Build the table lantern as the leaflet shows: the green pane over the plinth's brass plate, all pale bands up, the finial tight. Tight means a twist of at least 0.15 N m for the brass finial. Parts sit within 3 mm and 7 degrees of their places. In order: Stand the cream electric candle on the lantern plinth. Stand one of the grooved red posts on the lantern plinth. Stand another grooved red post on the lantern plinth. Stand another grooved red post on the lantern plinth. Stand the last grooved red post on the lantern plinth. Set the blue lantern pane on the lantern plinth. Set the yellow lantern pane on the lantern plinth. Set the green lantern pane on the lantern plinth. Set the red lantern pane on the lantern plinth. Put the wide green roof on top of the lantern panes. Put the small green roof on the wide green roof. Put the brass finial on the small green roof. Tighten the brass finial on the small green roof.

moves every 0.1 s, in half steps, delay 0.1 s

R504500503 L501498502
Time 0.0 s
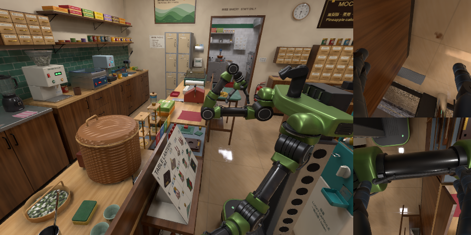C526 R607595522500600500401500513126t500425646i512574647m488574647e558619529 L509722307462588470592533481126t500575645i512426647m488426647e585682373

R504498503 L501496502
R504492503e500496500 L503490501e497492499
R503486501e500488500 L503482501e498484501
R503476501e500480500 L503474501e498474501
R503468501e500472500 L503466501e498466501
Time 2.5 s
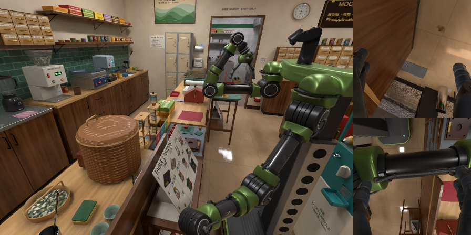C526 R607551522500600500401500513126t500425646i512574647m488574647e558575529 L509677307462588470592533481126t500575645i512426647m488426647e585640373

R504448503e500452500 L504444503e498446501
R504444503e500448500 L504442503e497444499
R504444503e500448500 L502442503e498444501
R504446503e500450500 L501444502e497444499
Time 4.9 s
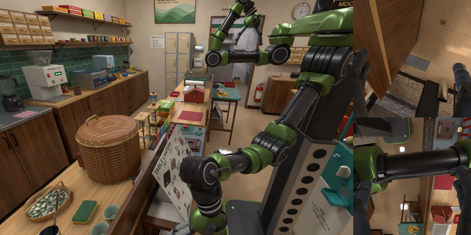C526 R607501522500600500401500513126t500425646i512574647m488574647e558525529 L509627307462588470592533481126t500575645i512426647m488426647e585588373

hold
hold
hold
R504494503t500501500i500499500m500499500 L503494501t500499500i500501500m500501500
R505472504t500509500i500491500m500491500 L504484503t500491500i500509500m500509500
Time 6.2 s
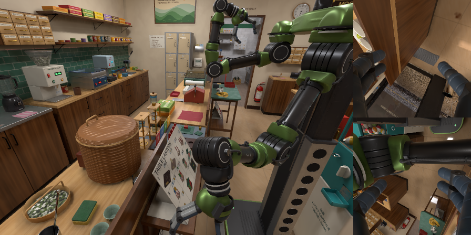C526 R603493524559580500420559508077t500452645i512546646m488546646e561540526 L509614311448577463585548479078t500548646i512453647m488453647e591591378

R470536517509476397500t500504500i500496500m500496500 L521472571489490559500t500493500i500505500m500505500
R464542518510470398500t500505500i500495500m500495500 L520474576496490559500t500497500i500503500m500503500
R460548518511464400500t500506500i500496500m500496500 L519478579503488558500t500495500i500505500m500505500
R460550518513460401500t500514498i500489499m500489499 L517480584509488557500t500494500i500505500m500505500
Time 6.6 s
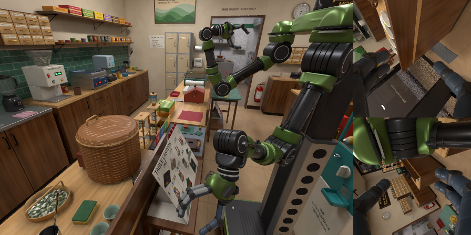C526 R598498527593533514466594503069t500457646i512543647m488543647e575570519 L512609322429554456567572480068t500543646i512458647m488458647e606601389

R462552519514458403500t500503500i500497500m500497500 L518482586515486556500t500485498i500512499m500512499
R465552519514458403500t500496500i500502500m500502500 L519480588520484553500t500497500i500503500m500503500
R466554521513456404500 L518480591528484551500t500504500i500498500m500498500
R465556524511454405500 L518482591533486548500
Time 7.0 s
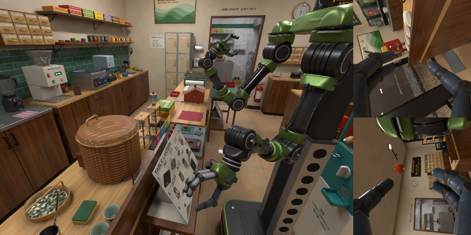C526 R591505530590477537520597510061t500461645i512539646m488539646e601594514 L514606336419534452543590492052t500534645i512465646m488465646e620606399

R465558524509450406500 L519484592538486543500
R463562523507448407500 L518484591542486538500t500502500
R461564524506448408500 L517484591545486535500
R457570529501446408500 L516484590547488531500
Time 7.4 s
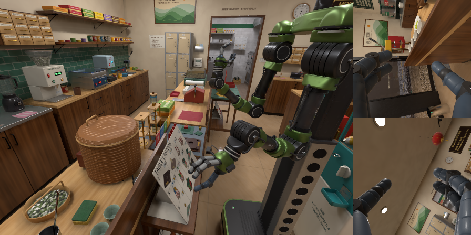C526 R584514534552435555563573527065t500458645i512541646m488541646e635607515 L517603351416525451519597516062t500540645i512461646m488461646e632608405

R453574531497446408500 L516486590550488527500
R449580535490446407500 L516486590553490521500
R444588536487450407500 L517486591555490517500
R436600540488462404500 L517486589555490513500
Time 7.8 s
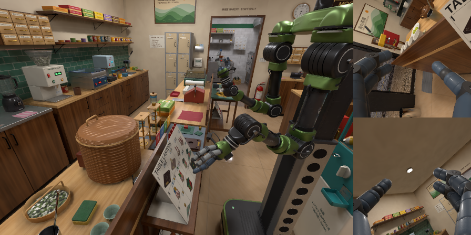C526 R574526540495423564580535548065t500458645i512541646m488541646e668607518 L519601366416526452503590543062t500540645i512461646m488461646e639608408

R428612543493472401500 L517486589555492508500
R424620545496480402500 L515486588557492503500
R422626546494482407500 L515488588556494498500
R423632547481478417500 L515488588556494494500
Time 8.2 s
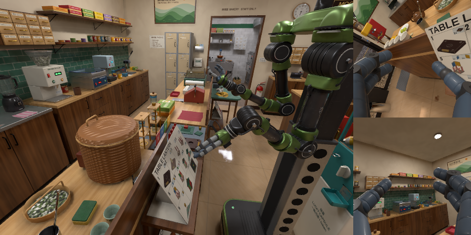C526 R561544546447443563579492561065t500458645i512541646m488541646e685601513 L522599380417537457496572570062t500540645i512461646m488461646e642608408

R425632546468476426500 L515488588554496490500
R429636544456474433500 L515488588552498487500
R434636541452474438500 L515488588550500483500
R438640537451476440500 L515488588547502478500
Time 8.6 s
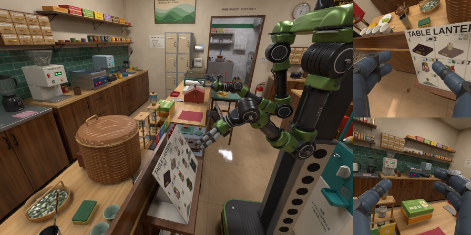C526 R547567554422482560562474574065t500458645i512541646m488541646e680603507 L524598395421553469497547588062t500540645i512461646m488461646e640608408

R443642534454476443500 L514490586544502473500
R449646531455478445500 L514492582539504471500
R456648527459480447500 L511494574534506470500
R466644521465484453500 L511496565526506472500
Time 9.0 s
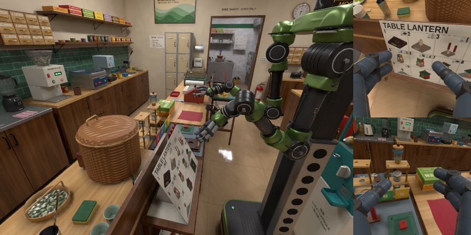C526 R537592559415522548544478587065t500458645i512541646m488541646e665607509 L526597410430569485503524597062t500540645i512461646m488461646e633608407

R477634515470488459500 L511498556522506474500
R487612510476492470500 L511500544515506478500
R496588505483496477500 L509502532512506480500
R500554500489498485500 L505502518
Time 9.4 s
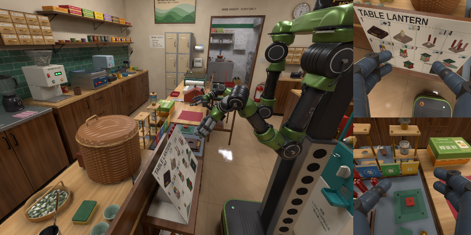C526 R533614561420548537533485593065t500458645i512541646m488541646e655608514 L528597419440580495509512599062t500540645i512461646m488461646e625607407

hold
R502506499
hold
hold
hold
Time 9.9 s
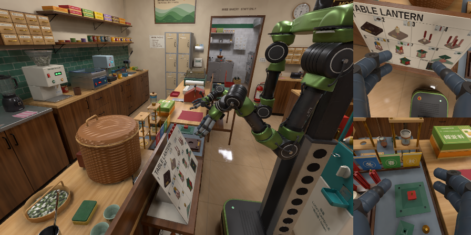C526 R533620561422553534532486594065t500458645i512541646m488541646e654608515 L528597421444583498511510599062t500540645i512461646m488461646e622607407

hold
hold
R503496501
hold
L504498500
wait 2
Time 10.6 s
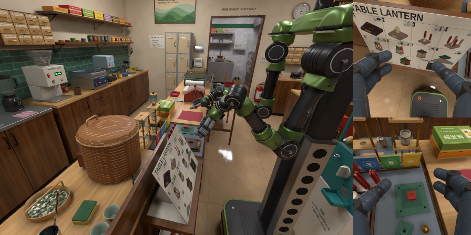C526 R533619562422553535532486594065t500458645i512541646m488541646e654608515 L528597421444583498511510599062t500540645i512461646m488461646e622607407

hold
hold
B502495499
B507486498
B512475496
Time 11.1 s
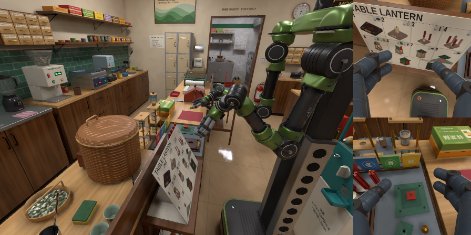C526 R533619562422552535532486594065t500458645i512541646m488541646e654608515 L528597422444583498511509599062t500540645i512461646m488461646e622607407

B516465494
B520456492
B524449492
B527444491
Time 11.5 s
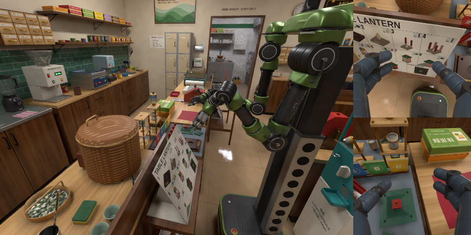C526 R530619581423552536534486593065t500458645i512541646m488541646e650608530 L522597441444583499513510599062t500540645i512461646m488461646e617607422

B528440490
B529437489
B529436489
B529438490
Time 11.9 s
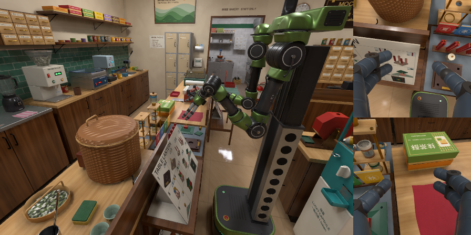C526 R525619612424553538537486592065t500458645i512541646m488541646e644608556 L513597471444583501515510598062t500540645i512461646m488461646e608607449

B528441490
R503498498 B526445491
B522452492
B518460493
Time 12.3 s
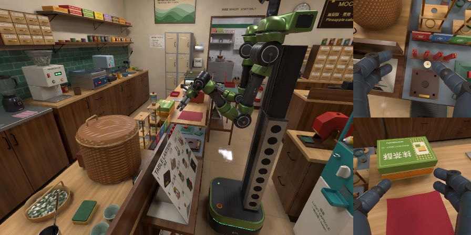C526 R521620642425553540539486591065t500458645i512541646m488541646e639608582 L506597502444583502518510598062t500540645i512461646m488461646e599607477

B514469494
B510479497
B505490499
hold
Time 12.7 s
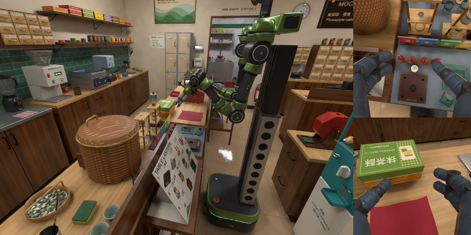C526 R520620656426553541540486590065t500458645i512541646m488541646e637608597 L503597516444583503519510598062t500540645i512461646m488461646e596607492

hold
hold
hold
hold
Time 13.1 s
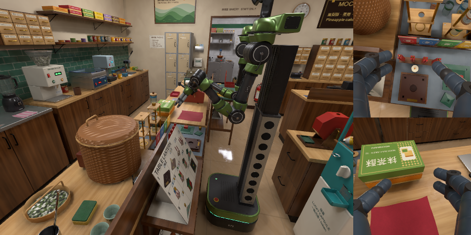C526 R521619654426552541540486590065t500458645i512541646m488541646e637608598 L503597515444583503519510598062t500540645i512461646m488461646e595607493

hold
E512505
E539515
E573529
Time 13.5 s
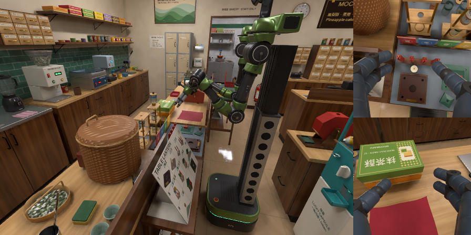C526 R520619656426553541540486590065t500458645i512541646m488541646e636608598 L503597516444583503519510598062t500540645i512461646m488461646e595607493

E601540
E613545
E604541
E576530
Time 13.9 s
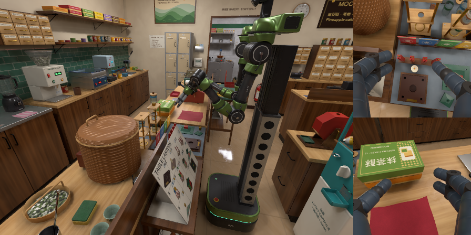C526 R520619655426553541540486590065t500458645i512541646m488541646e636608598 L503597515444583503519510598062t500540645i512461646m488461646e595607493

hold
hold
hold
hold
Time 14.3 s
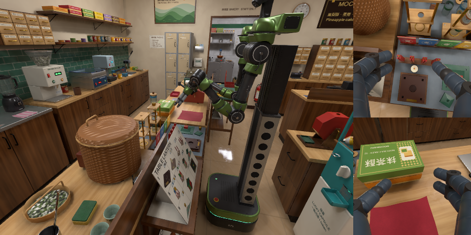C526 R520619655426553541540486590065t500458645i512541646m488541646e636608598 L503597516444583503519510598062t500540645i512461646m488461646e595607493

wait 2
L502500500502498502500
L504502498514492506500
L504506496530486511500
L506516496550476515500
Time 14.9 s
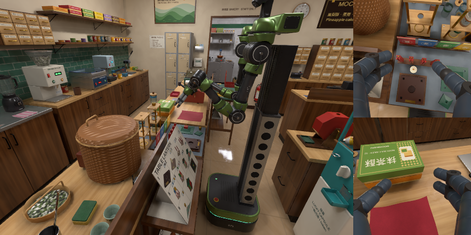C526 R520619655426553541540486590065t500458645i512541646m488541646e636608598 L503598516442582505517506598062t500540645i512461646m488461646e596607493

L504524494568466518500
L504532494580456516500
L504534494586450514500
L504534496588444510500
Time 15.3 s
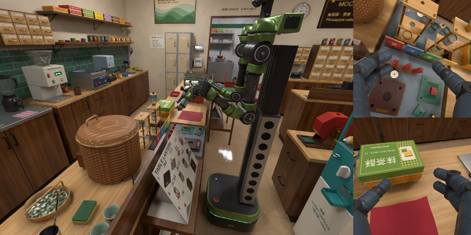C526 R520619655426553541540486590065t500458645i512541646m488541646e636608598 L503601516433571522499470595062t500540645i512461646m488461646e613608492

L504536496588440506500
L504540496586438500500
L504542496584436496500
L504548496576432490500
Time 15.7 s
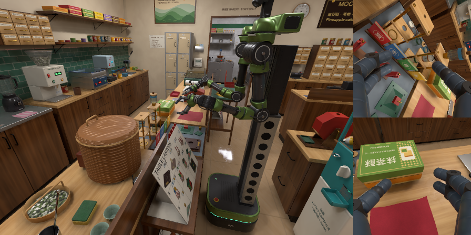C526 R520619655426553541540486590065t500458645i512541646m488541646e636608598 L503607516423556530473429565062t500540645i512461646m488461646e633605494

L504552496568430484500
L502556498552428481500
L502558500538428479500
L502558502537428473500
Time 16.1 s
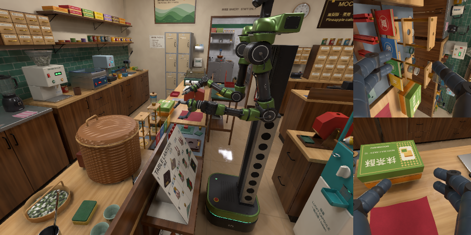C526 R520619655426553541540486590065t500458645i512541646m488541646e636608598 L503615515418554519449416519062t500540645i512461646m488461646e642602488

L502560502543426465500
L500560502549426457500
L500560502551426451500
L500560504549426445500
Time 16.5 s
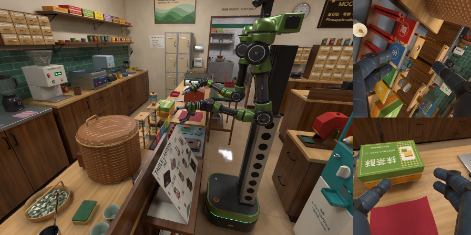C526 R520619655426553541540486590065t500458645i512541646m488541646e636608598 L502625514426567501435428475062t500540645i512461646m488461646e635604480

L500560504547428439500
L498562502544430433500
L496564500538432429500
L494568498530440427500
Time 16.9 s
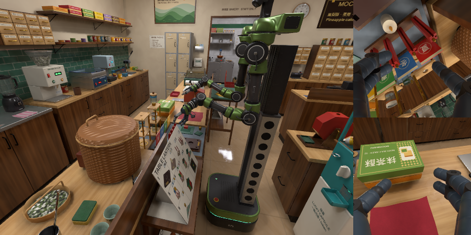C526 R520619655426553541540486590065t500458645i512541646m488541646e636608598 L502636515453588497436463433062t500540645i512461646m488461646e618608487

L494572498522448428500
L496568498513462438500
L498560498505474450500
L500538498501486468500
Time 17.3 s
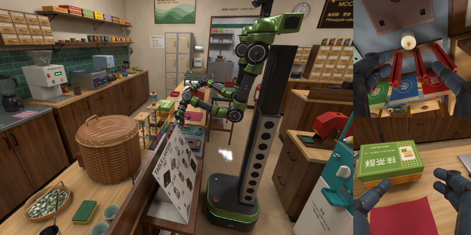C526 R520619655426553541540486590065t500458645i512541646m488541646e636608598 L502649515490600500450495414062t500540645i512461646m488461646e598607497

L502520498
hold
hold
hold
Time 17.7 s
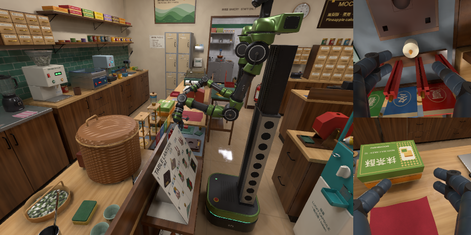C526 R520619655426553541540486590065t500458645i512541646m488541646e636608598 L502652515501600500453500412062t500540645i512461646m488461646e591606499

hold
L502520500t500495500i500505500m500505500
L502542500500500502500
L504558502t500495500i500505500m500505500
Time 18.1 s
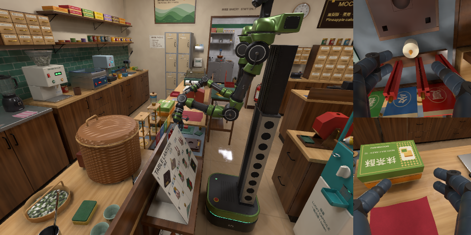C526 R520619655426553541540486590065t500458645i512541646m488541646e636608598 L502654515501600500453500412058t500538645i512463647m488463647e591606499

L504560502t500495500i500505500m500505500
L504556500t500495500i500505500m500505500
L502552498t500495500i500505500m500505500
L502544498t500495500i500505500m500505500
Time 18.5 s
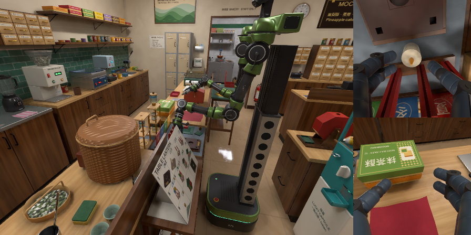C526 R520619655426553541540486590065t500458645i512541646m488541646e636608598 L503664515500600500453500412046t500532645i512469647m488469647e591606499

L502536500t500495500i500505500m500505500
L502524500t500495500i500505500m500505500
Lt500495500i500505500m500505500
Lt500495500i500505500m500505500
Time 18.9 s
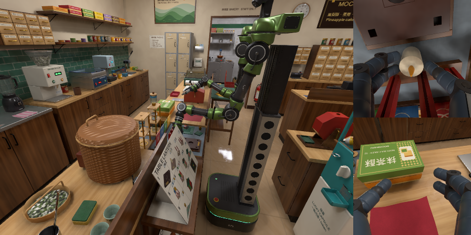C526 R520619655426553541540486590065t500458645i512541646m488541646e636608598 L503670515500600500453500412034t500526645i512475647m488475647e591606499

Lt500495500i500505500m500505500
Lt500499500i500501500m500501500
Lt500491497i500507498m500507498
Lt500482492i500514495m500514495
L502494498t500475489i500519493m500519493
